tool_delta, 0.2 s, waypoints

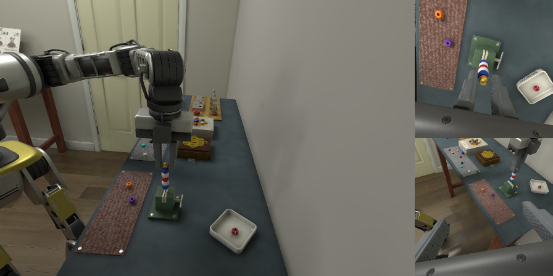R -357 169 214, 48 52 70, 87 -27 -41, 110. L -68 297 405, 0 100 0, 100 0 0, 20. Camera 442, 4 48 87, 100 -9 0

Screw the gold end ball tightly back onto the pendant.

R500500500 L500499500500500500490
